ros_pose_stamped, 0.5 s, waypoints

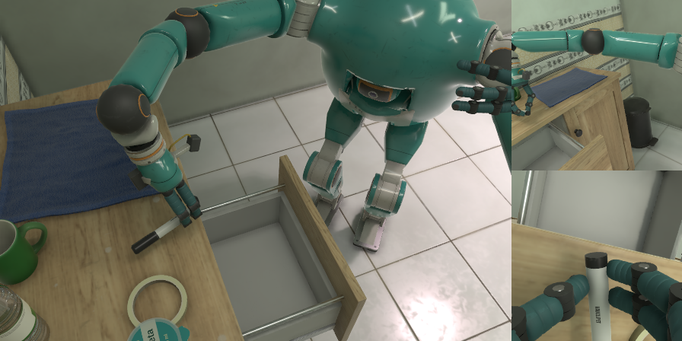R 684 -218 860, -1 27 -96, 43 87 24, 12, tips 0 -14 146, 12 15 147, -12 15 146. L 362 154 1045, 7 -99 -9, -96 -4 -27, 126, tips 0 75 145, 12 -74 147, -12 -74 147. Camera 1016 92 1524, -56 -27 -78, -43 90 -1
right_pose: {position: {x: 0.6840, y: -0.2176, z: 0.8599}, orientation: {x: -0.218, y: -0.966, z: -0.133, w: 0.033}}
right_gripper: {position: 0.0117}
right_thumb: {thumb_x: 0.0000, thumb_y: -0.0137, thumb_z: 0.1457}
right_index: {index_x: 0.0115, index_y: 0.0147, index_z: 0.1469}
right_middle: {middle_x: -0.0115, middle_y: 0.0153, middle_z: 0.1460}
left_pose: {position: {x: 0.3619, y: 0.1544, z: 1.0445}, orientation: {x: 0.467, y: -0.573, z: 0.552, w: 0.387}}
left_gripper: {position: 0.1261}
left_thumb: {thumb_x: 0.0000, thumb_y: 0.0752, thumb_z: 0.1454}
left_index: {index_x: 0.0115, index_y: -0.0741, index_z: 0.1465}
left_middle: {middle_x: -0.0115, middle_y: -0.0741, middle_z: 0.1465}

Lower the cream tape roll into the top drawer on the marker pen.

right_pose: {position: {x: 0.7187, y: -0.1387, z: 0.8775}, orientation: {x: -0.439, y: -0.855, z: -0.278, w: -0.003}}
right_gripper: {position: 0.0000}
right_thumb: {thumb_x: 0.0000, thumb_y: -0.0060, thumb_z: 0.1426}
right_index: {index_x: 0.0115, index_y: 0.0080, index_z: 0.1446}
right_middle: {middle_x: -0.0115, middle_y: 0.0094, middle_z: 0.1436}
left_pose: {position: {x: 0.3619, y: 0.1546, z: 1.0443}, orientation: {x: 0.467, y: -0.573, z: 0.552, w: 0.387}}
